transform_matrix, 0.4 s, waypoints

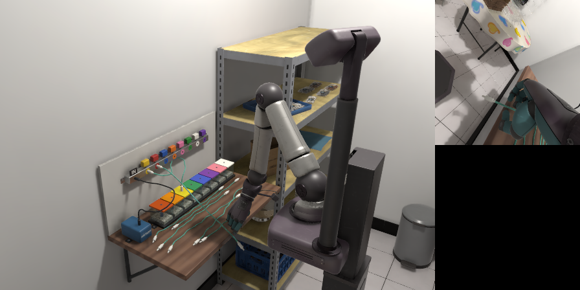R 346 13 880, 26 0 -97, -16 99 -4, 11, tips 17 29 106, 18 65 108, 6 43 74, -10 40 66, -21 39 59. Base. Camera -328 1153 1854, 51 -76 -41, -83 -56 0
matrix: -0.953 -0.160 0.258 0.346 -0.165 0.986 0.004 0.013 -0.255 -0.039 -0.966 0.880; gripper: 0.011; thumb: 0.017 0.029 0.106; index: 0.018 0.065 0.108; middle: 0.006 0.043 0.074; ring: -0.010 0.040 0.066; little: -0.021 0.039 0.059
base: 0.000 0.000 0.000

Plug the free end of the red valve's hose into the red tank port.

matrix: -0.922 -0.118 0.369 0.325 -0.109 0.993 0.047 0.024 -0.372 0.003 -0.928 0.821; little: -0.021 0.039 0.060
